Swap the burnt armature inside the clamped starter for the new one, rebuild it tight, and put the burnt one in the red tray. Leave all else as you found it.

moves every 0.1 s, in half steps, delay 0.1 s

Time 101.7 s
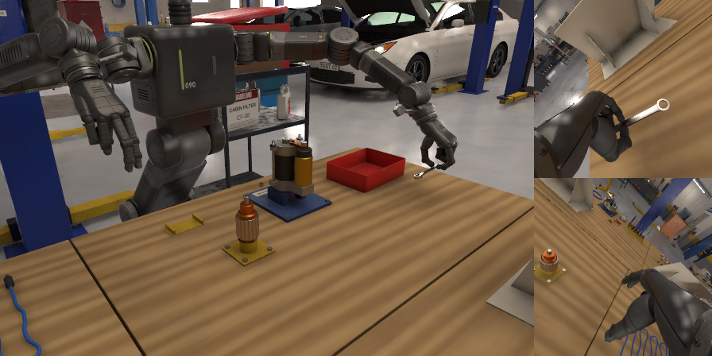C523 R427561420500600500567500426093t515493624i523601625m506601626r490540566l479539560e338533461 L617605512500600500436500577002t518466607i519444607m507455564r490458557l478459552e559527589

L463434504
L440440509e496464552
L420446508e495476558
Re503506496 L409450510e495482558
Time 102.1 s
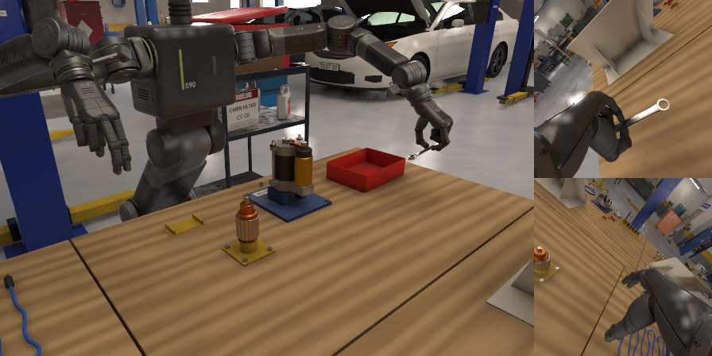C523 R425561419500600500564500423093t515493624i523601625m506601626r490540566l479539560e337534462 L611593512500600500436500577002t518466607i519444607m507455564r490458557l478459552e559518597

L405454509e490476549
L401458509
L401460509
L401460509
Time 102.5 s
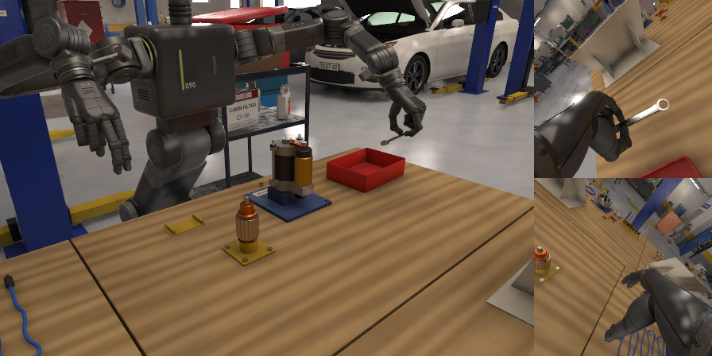C523 R425561419500600500564500423093t515493624i523601625m506601626r490540566l479539560e338535462 L590582515500600499436501577002t518466607i519444607m507455564r490458557l478459552e557514608

L401460509502502500500
L405460509
L408460508e492478511
L424466508t501496497i500502499e493478505
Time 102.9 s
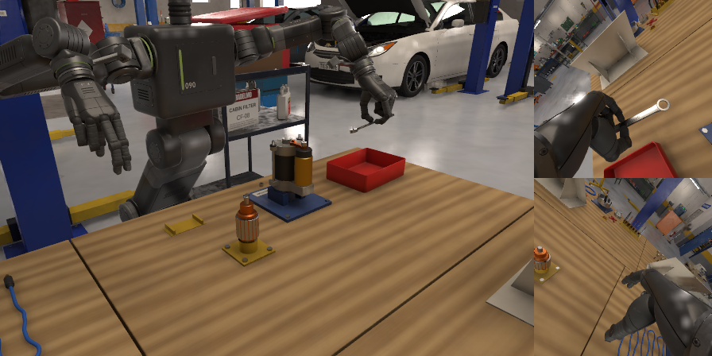C523 R425561419500600500564500423093t515493624i523601625m506601626r490540566l479539560e338535462 L569573517501600500437501577002t518466607i519444607m507455564r490458557l478459552e555510614

L442476507e496484501
L469486503e498492500
Le500498498
hold
